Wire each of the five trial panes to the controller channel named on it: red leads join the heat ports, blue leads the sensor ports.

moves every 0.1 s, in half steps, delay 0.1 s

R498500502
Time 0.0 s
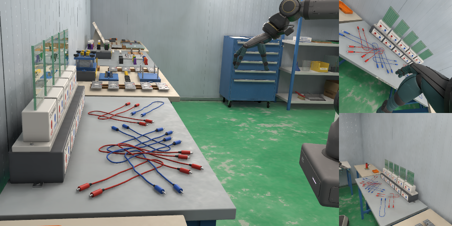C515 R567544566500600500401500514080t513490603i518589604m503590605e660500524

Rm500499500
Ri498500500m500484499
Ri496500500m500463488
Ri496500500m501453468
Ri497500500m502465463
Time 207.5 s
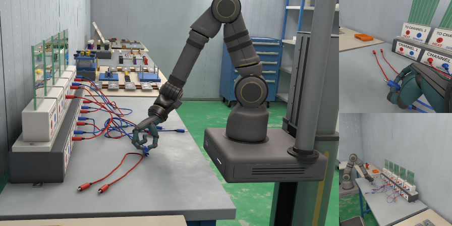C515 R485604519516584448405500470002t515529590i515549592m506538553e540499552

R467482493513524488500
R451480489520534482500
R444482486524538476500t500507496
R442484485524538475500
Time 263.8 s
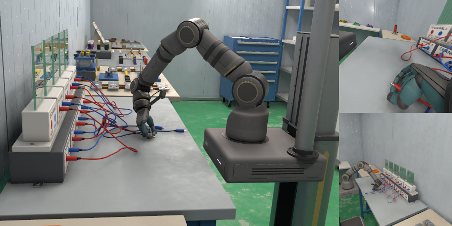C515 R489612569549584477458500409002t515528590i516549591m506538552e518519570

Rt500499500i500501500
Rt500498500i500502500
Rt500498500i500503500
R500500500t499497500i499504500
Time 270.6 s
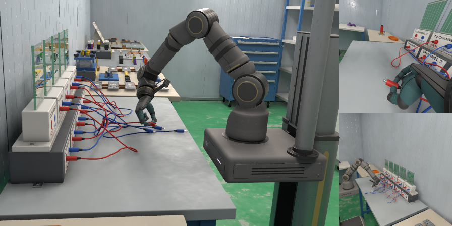C515 R487598568542584467438500422001t514529590i516548592m506538553e527509567

R464420412498546500500
R437448404498546500500
R415480402498544500500
R407502402498540500500
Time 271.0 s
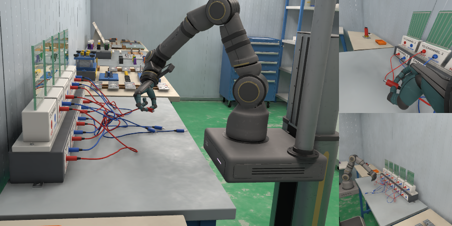C515 R482583553531584456419500442001t514529590i515548592m506538553e541499558

R407522400500536500500
R420534399500532500500
R453530406500522500500
R490518416
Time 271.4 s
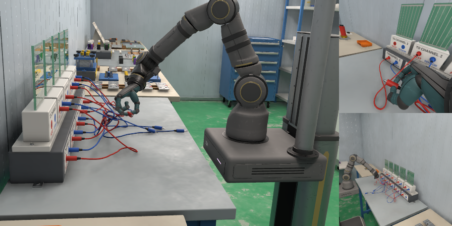C515 R468585539523584451410500457001t514529590i515548592m506538553e538500555

R514506425
R526500428
R528500428
R530500429
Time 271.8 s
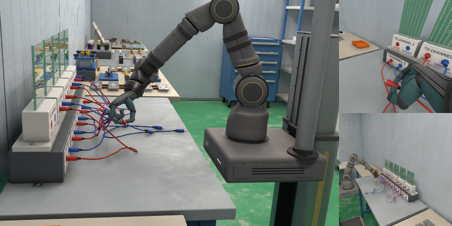C515 R468587525521584450407500462001t514529590i515548592m506538553e540499552

R528500428
R529500431
R529500431
R530500429
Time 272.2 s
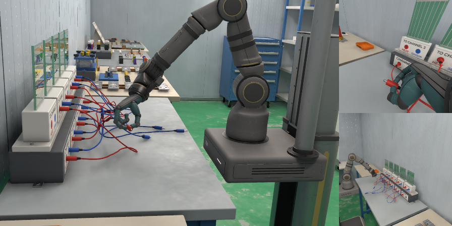C515 R473588514521584450407500462001t514529590i515548592m506538553e544497549

R528500428
R528500426
R530500429
R530500429
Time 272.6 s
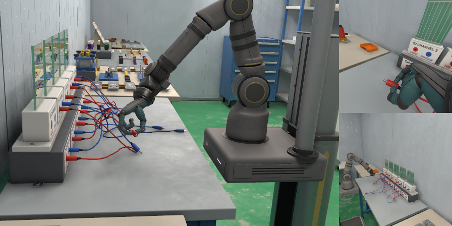C515 R477588502521584450407500462001t514529590i515548592m506538553e547496547

R530500429
R527498430
R527498430t504516492i504484489
R527498434
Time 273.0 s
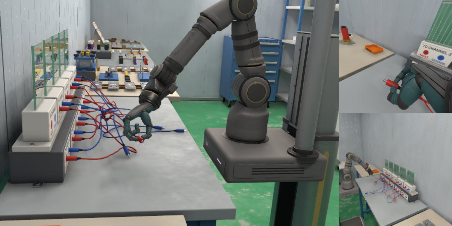C515 R482588490521584450407500462001t514529590i515548592m506538553e549496545

R516500463
R504500493
R495500511
hold
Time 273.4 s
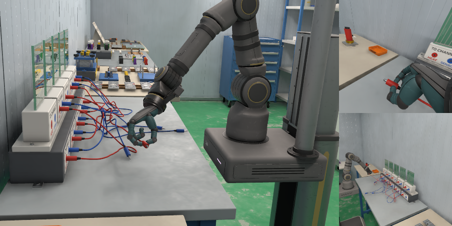C515 R485588483521584450407500462001t515529590i515548592m506538553e549496544

hold
hold
hold
hold
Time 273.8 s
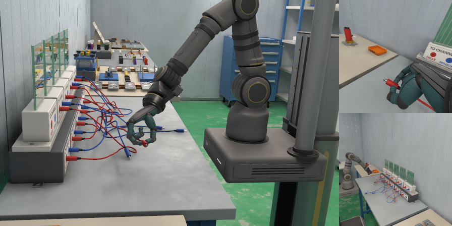C515 R485588484521584450408500462001t515529590i515548592m506538553e549496544

hold
R498500502
hold
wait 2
R493488503
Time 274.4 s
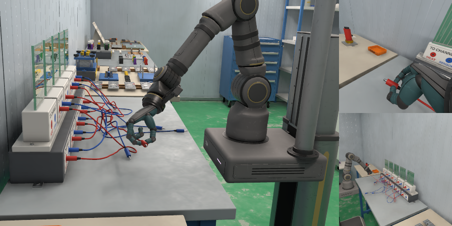C515 R485588484521584450408500462001t515529590i515548592m506538553e549496544

R485478505
R457464509502502500500
R433460516504508501500
R420466517511524496500
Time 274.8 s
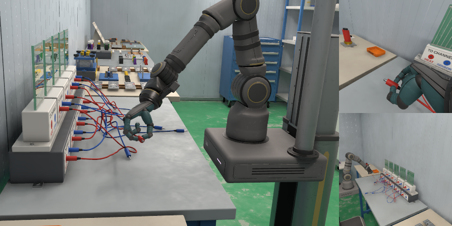C515 R481584485521584450407500462001t515529590i515548592m506538553e550496544

R420474517516542491500
R429482515519554486500
R436486511518560483500
R441488510518562481500
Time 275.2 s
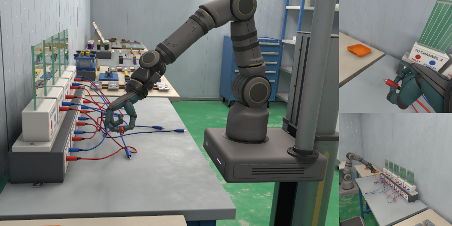C515 R469580488515587454402508483001t515529590i515548592m506538553e548496543

R441490510517568479500
R438492513515576479500
R433494514512586482500e486526421
R433494516508592490500
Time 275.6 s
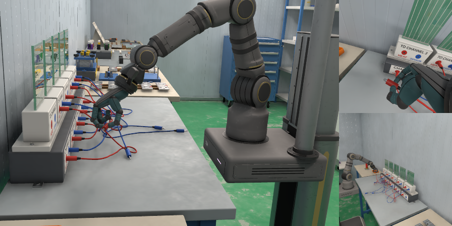C515 R457579489508590457406521527001t515529590i515548592m506538553e545499533

R434496512506594499500
R438496511504594509500
R441500508504592519500
R441502506509590526500
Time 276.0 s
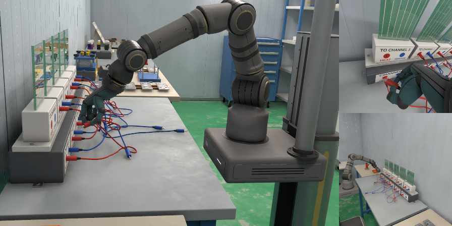C515 R448578491488591460428520566001t515529590i515548592m506538553e543504522

R444504502512584529500
R447504499516576528500
R454506496515562524500
R462506496513548517500
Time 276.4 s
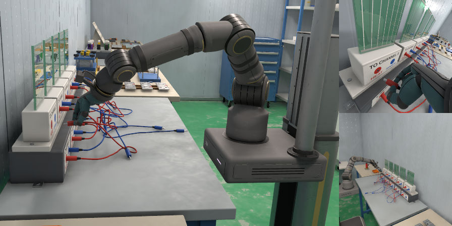C515 R438579492460589478464506593001t515529590i515548592m506538553e541516506

R472508498508534512500
R482506500503520505500
R490504500502510502500
hold
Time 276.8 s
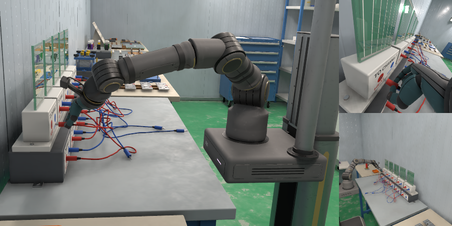C515 R433580491452587491481500598001t515529590i515548592m506538553e535527500

hold
hold
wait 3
R501498504
hold
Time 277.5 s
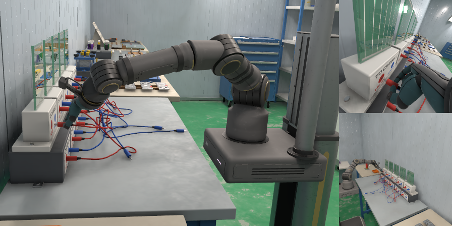C515 R433580491451587492482500598001t515529590i515548592m506538553e534528500

hold
Ri504484488
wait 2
R496500499498500498500
R490500498499500494500
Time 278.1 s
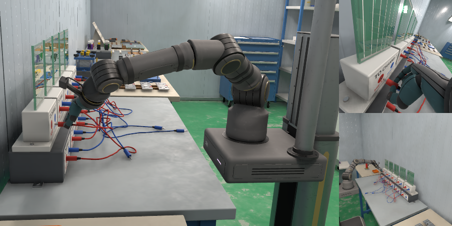C515 R433580492451587492482500598001t515529590i515548592m506538553e534528500

R486500499
R486500499t502515493
R490498500
R492498500
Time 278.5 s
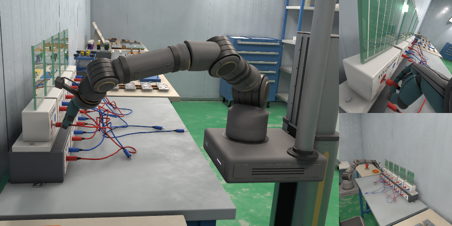C515 R431580491454588492482500598001t515529590i515548592m506538553e531530501

hold
hold
hold
R496500501496500499500
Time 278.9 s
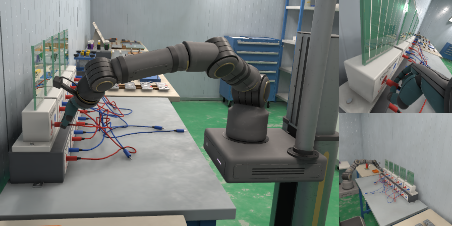C515 R430580491454588491482500598001t515529590i515548592m506538553e530530501

R490500500480500498500t503517491i504482486
R484500499458500495500t503518490
R484500499442500492500
R486498499441500491500
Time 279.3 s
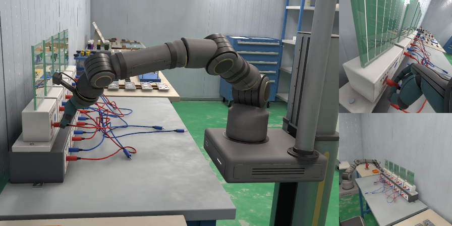C515 R430580491455587481483513598001t514529590i515548592m506538553e530529503

R488498499476500497500
R488498497518500504500
R489500494553498510500
R487498493559500509500
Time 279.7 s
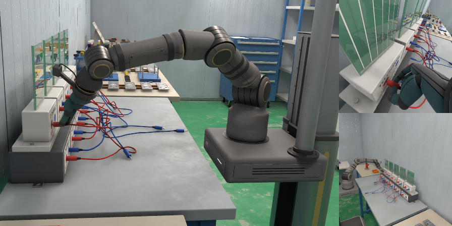C515 R429580491456585472484523596001t513529590i515548592m506538553e529524507

R489498495528500504500
R490500498484500499500
R492500500448498493500
R490500500438498493500
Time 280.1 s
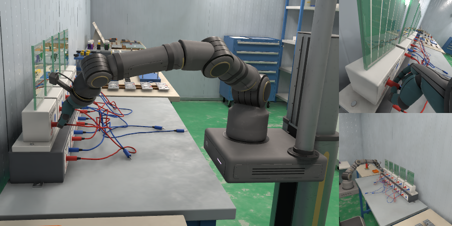C515 R428580491455587482484511598001t513529590i516548591m506538553e527531503

R490500498472498496500
R489500495516500503500
R489498495552500507500t506518491i504482486
R487498493563500510500
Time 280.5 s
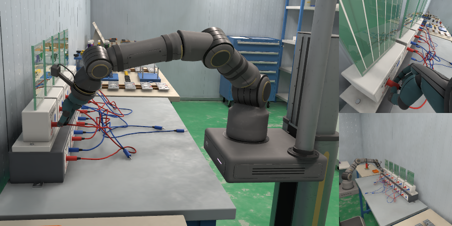C515 R428580490456585472484523596001t513529590i515548591m506538553e528525507

R489498495549498509500t504518489i504482488
hold
R494500499512498503500
R498500502
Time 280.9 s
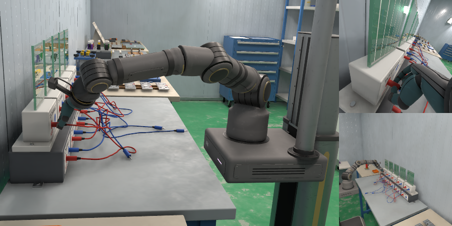C515 R428580490453588494483497599001t513530589i515548592m506538553e527534502

R500500502
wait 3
Rt502514493i503485491
R498500502t501505498i501494497
Rt500499500i500501500
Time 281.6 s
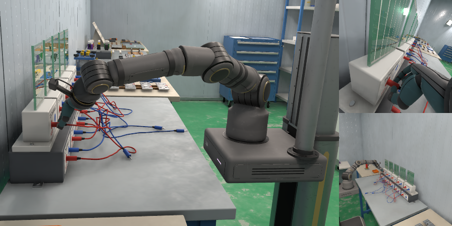C515 R428580491453588495483497598001t513529590i515549592m506538553e527534502

R500500502t500499500
R499494504500494500500t500498500i500501500
R503482505500488500500t500498500i500502500
R512466513500476498500t500494500i499506499m500500501
R522450519500464498500m500499505
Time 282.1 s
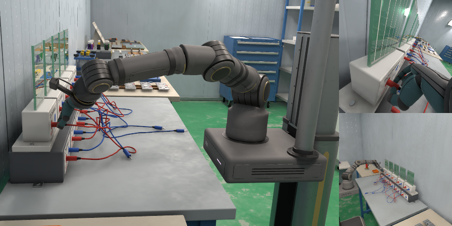C515 R428579491453588494480496598005t513527590i515551593m506538553e529532502

R536440532501448494500t501497500m500500506
R544438542502436492500t501500501i500501500
R552444552504426491500m499500505
R555458557505422489500
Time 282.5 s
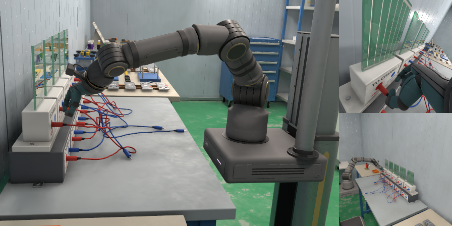C515 R433570494458589483457497590011t514522590i514556592m506537558e539517506

R557474557506418489500
R557488559506416489500
R557502559508416490500m500500501
R557512559510416492500
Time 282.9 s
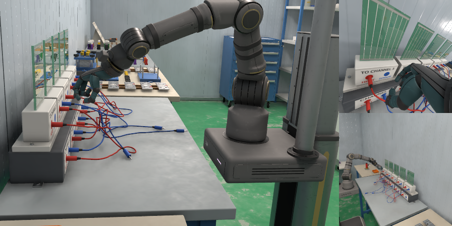C515 R443565503474592470421498562010t514523591i514556592m505537561e549500525

R552524554510420494500
R548530551511424496500
R545540549511428498500
R543548546510430500500
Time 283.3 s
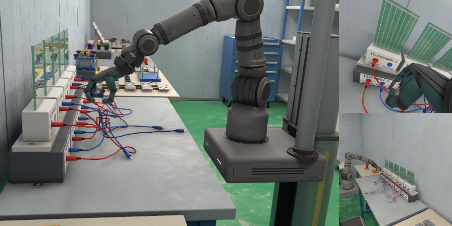C515 R452568511492594467402499521010t514523591i514556592m505537562e552495542

R542560544510428500500
R542572544510426500500
R542584542510422502500
R539590539507424504500
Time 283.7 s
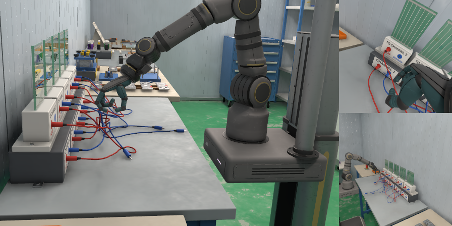C515 R460578519505596473402500482010t514523591i514556592m505537562e551495545

R534592534505428505500
R525582526503440505500
R519568516503454503500
R510544508502470502500
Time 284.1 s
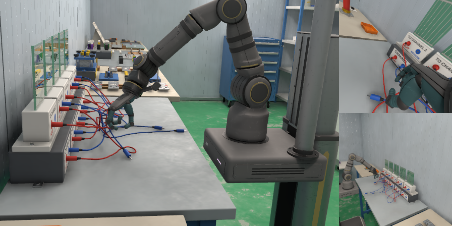C515 R466592525513597481417500445010t514523591i514556592m505537562e541498545

R505526505502482500500
hold
hold
R500500500
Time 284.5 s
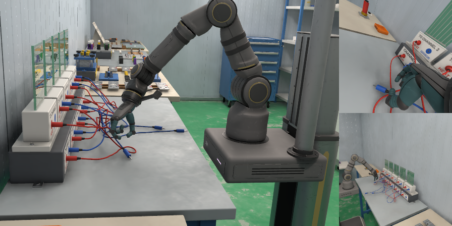C515 R468599526515598484425500434010t514523591i514556592m505537562e536501544

hold
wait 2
R500502500
R503514497502502502500
R508528493503502503500
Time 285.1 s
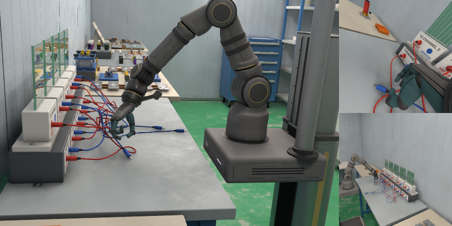C515 R468599526515598484425500433010t514523591i514556592m505537562e536501544

R508546492503502503500
R508556492503502503500
R505552495
R503538497
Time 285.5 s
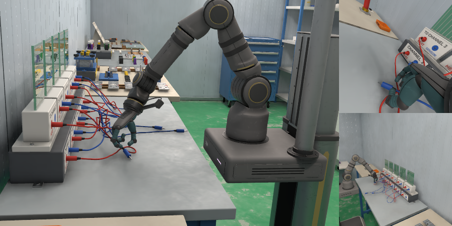C515 R469606525513598485425500434010t514523591i514556592m505537562e533502544

R502522500
R500510500
hold
Rt500502500i500497500
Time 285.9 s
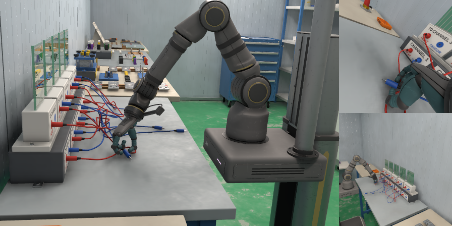C515 R470610525512598486424500434010t514523591i514556592m505537562e530504543

Rt501505500i501495500
Ri501495500
Rt500503500i500495500
Ri500495500
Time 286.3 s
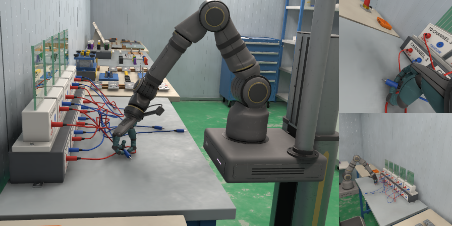C515 R469610524512598486424500435004t515527591i515552592m505537562e530504543

Rt500501500i500499500
Rt500500498i501497498
Rt500504497i501494496m500500498
Rt501508495i502491494m500500497
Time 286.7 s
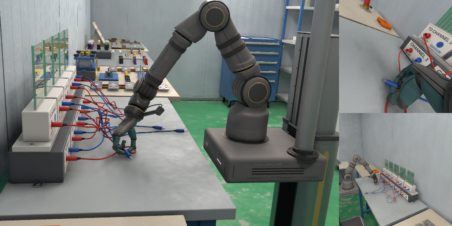C515 R469610524512598486424500435003t515527590i515550592m505537562e530504543

hold
Rt501509496i501491496m500500497
hold
Rm500500497
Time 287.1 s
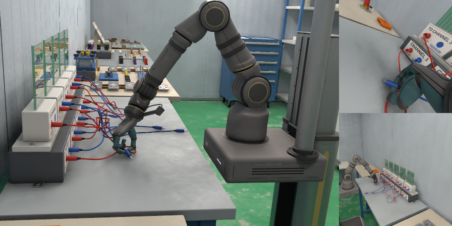C515 R469610524512598486424500435001t515528589i515548591m505537558e530504543

hold
hold
R500490498500502500500t502513493i503487492m500500498
R503478495498502500500t502515492i503486491m500500498
R505458485495506495500t502516492i503485491m500500498
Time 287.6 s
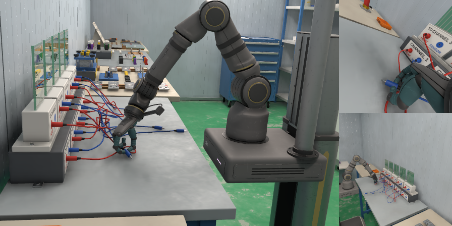C515 R469609524512598486424500435001t515528590i515548591m505537555e531504543

R507442475490510492500m500501498
R508432463481514486500t502516491
R510432453476518480500i503484490
R512438443470520477500
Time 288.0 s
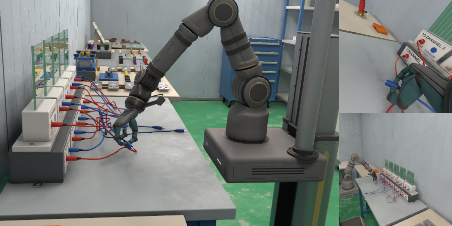C515 R471600520516596478420499439002t515528590i516548592m505538553e536501544

R516448436468520477500
R522458429469520481500
R524468425473518484500
R525478432480514488500
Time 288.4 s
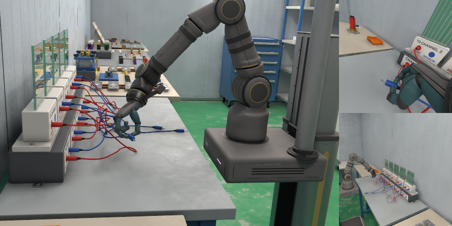C515 R474592508524589460414500449002t515528590i515548592m505538553e541499544

R523486442485510493500
R520494457491506496500
R512496474
R500498498
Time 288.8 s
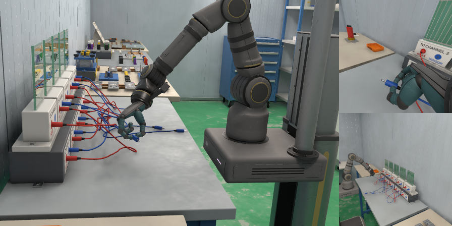C515 R478589499525584452411500454002t515528590i515548592m505538553e544497543

R493500515
R490500518
hold
hold
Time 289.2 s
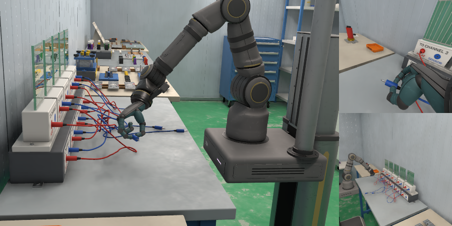C515 R477589500525584451411500454002t515528590i515548592m505538553e544497543

hold
hold
R498488502
R493474503
R478448507
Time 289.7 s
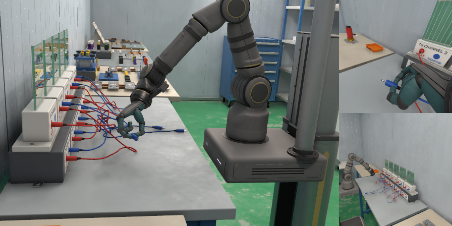C515 R477588500525584451411500454002t515528590i515548592m505538553e544498543

R461430512502504498500
R439420515507520497500
R428426519512540492500
R426442519519560486500
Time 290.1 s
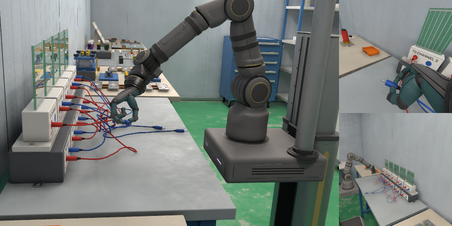C515 R470578502523584452409502459002t515528590i515548592m505538553e546496544

R433460516523574480500
R438474513523582478500
R442484512519586480500
R442492512514590481500
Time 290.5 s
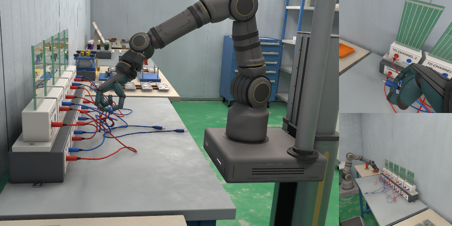C515 R459572505514588455401515498002t515528590i515548592m505538553e549496543

R444498512509592486500
R446504513506594493500
R448510511504594501500
R451516510502594509500e485528417
